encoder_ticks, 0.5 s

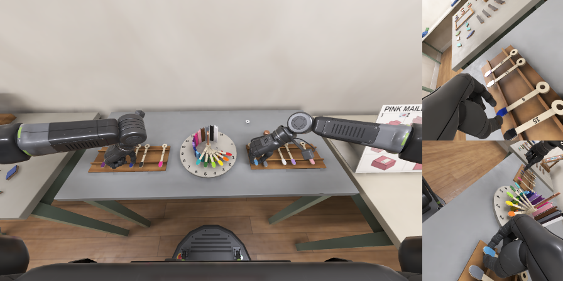R joints 93 58 -111 106 120 -49 -65, 389 -189 880, 0 0 -100, -9 100 0, 3, tips 15 33 124, 16 59 125, 6 44 67, -9 40 59, -20 37 55. L joints 92 55 -108 118 67 -109 155, 381 330 899, 0 0 -100, 2 -100 0, 9, tips 15 -30 124, 15 -64 126, 7 -44 74, -9 -40 66, -22 -39 60. Torso joints 303. Base. Head 0 49. Camera 86 0 1389, 63 0 -77, 0 -100 0
3109,2706,781,3250,3416,1491,1308,3,15,33,124,16,59,125,6,44,67,-9,40,59,-20,37,55,3098,2672,824,3393,2808,813,3815,9,15,-30,124,15,-64,126,7,-44,74,-9,-40,66,-22,-39,60,303,0,0,2048,2046,2601

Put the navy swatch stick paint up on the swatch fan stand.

3288,2707,787,3362,3369,1497,1646,0,17,44,120,18,49,122,6,44,66,-10,40,59,-20,38,55,3095,2671,823,3391,2806,815,3815,9,15,-30,124,15,-64,125,7,-44,74,-10,-40,65,-21,-38,59,304,0,0,2048,2046,2600
